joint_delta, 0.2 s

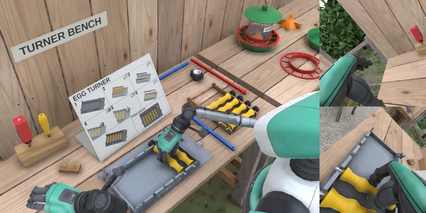R joints 21 37 -25 96 68 -72 -51, 456 -172 37, 2 -1 -100, 32 95 -1, 18, tips 15 28 125, 24 60 125, 7 60 125, -10 43 56, -22 42 51. L joints 102 78 -97 124 -144 61 -109, 536 303 321, 42 8 -90, -89 -15 -43, 96, tips 15 12 123, 21 -106 124, 4 -106 125, -13 -107 122, -28 -104 102. Torso joints 356. Base. Camera 81 558 1123, 36 -62 -70, -86 -51 1

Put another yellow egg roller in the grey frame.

R501501501502500499502501t500499500i500501500m500501500r500500500l501499500 Lt500500500 B500500500
